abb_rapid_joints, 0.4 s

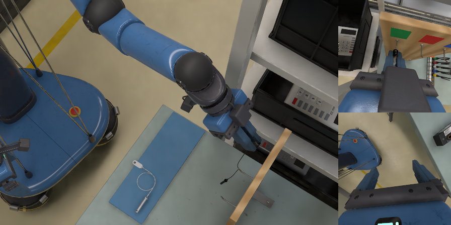R joints 2 -9 123 8 -105 109, 403 -195 131, 17 13 -98, 94 -31 12, 94. L joints -5 45 76 -10 -78 12, 803 194 353, 68 11 -72, 16 -99 0, 12. Torso joints 801. Base. Camera 925 -197 1410, -26 28 -92, 73 68 0
T_ROB_R: MoveAbsJ [1.9,-8.8,123.4,8.2,-104.8,108.7], vmax, fine, tool0;
T_ROB_R: g_MoveTo 94.0;
T_ROB_L: MoveAbsJ [-4.7,44.7,76.2,-9.8,-78.1,12.3], vmax, fine, tool0;
T_ROB_L: g_MoveTo 11.8;
Set_torso [801.1];
Set_base [0.0,0.0,0.0];

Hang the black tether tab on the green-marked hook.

T_ROB_L: MoveAbsJ [-5.0,40.7,78.1,-12.1,-68.0,13.6], vmax, fine, tool0;
T_ROB_L: g_MoveTo 0.0;
